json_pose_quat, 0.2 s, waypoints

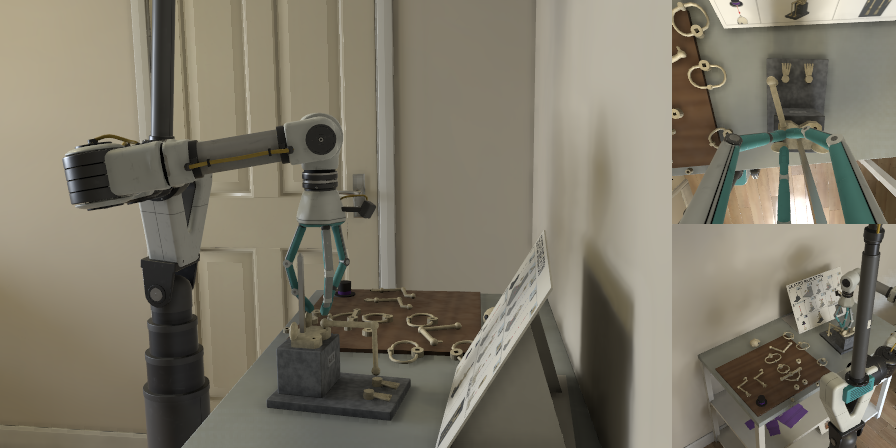R 523 -409 148, 0 1 -100, -50 -86 -1, 10, tips 0 -2 200, 6 5 200, -21 12 199. Camera 897 -1583 485, -28 95 -16, 96 28 -3
{"arm": {"position": [0.523, -0.409, 0.148], "rotation": [0.003, -0.965, 0.261, 0.001], "gripper": 0.010, "thumb": [0.000, -0.002, 0.200], "index": [0.006, 0.005, 0.200], "middle": [-0.021, 0.012, 0.199]}}

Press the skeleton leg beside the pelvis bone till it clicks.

{"arm": {"position": [0.521, -0.410, 0.134], "gripper": 0.000, "index": [0.002, 0.001, 0.200], "middle": [-0.015, 0.009, 0.199]}}
